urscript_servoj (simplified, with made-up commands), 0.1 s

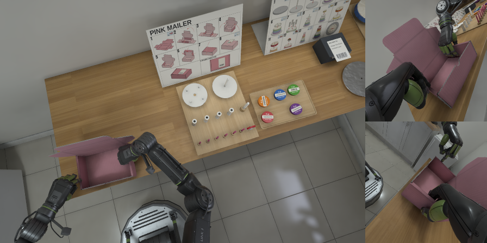R joints 47 27 -40 74 80 -83 -63, 517 -133 31, 0 1 -100, 0 100 1, 4, tips 16 40 123, 21 59 125, 4 58 125, -12 59 121, -27 58 109. L joints 44 50 -62 114 37 -35 28, 501 92 90, 31 -27 -91, -69 60 -41, 0, tips 21 -44 81, 17 -48 124, 6 -44 74, -10 -40 66, -22 -39 60. Torso joints 472. Base. Camera 381 -334 1050, 21 -7 -97, -35 -94 0
right: servoj([0.8242, 0.4761, -0.6998, 1.2976, 1.3926, -1.4508, -1.0978])
right: rq_move(245)
right: set_thumb([0.016, 0.040, 0.123])
right: set_index([0.021, 0.059, 0.125])
right: set_middle([0.004, 0.058, 0.125])
right: set_ring([-0.012, 0.059, 0.121])
right: set_little([-0.027, 0.058, 0.109])
left: servoj([0.7766, 0.8756, -1.0815, 1.9923, 0.6507, -0.6025, 0.4803])
left: rq_move(255)
left: set_thumb([0.021, -0.044, 0.081])
left: set_index([0.017, -0.048, 0.124])
left: set_middle([0.006, -0.044, 0.074])
left: set_ring([-0.010, -0.040, 0.066])
left: set_little([-0.022, -0.039, 0.060])
set_torso([0.472])
set_base([0.000, 0.000, 0.0000])

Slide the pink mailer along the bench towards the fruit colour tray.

right: servoj([0.8206, 0.4797, -0.6993, 1.3070, 1.3908, -1.4491, -1.0938])
right: rq_move(255)
right: set_thumb([0.020, 0.072, 0.106])
right: set_index([0.020, 0.041, 0.117])
right: set_middle([0.004, 0.047, 0.120])
right: set_ring([-0.012, 0.057, 0.120])
right: set_little([-0.027, 0.057, 0.108])
left: servoj([0.8360, 0.9287, -1.0852, 2.0596, 0.6917, -0.6556, 0.5234])
left: set_thumb([0.021, -0.044, 0.080])
left: set_index([0.017, -0.046, 0.124])
set_base([0.000, 0.000, 0.0007])
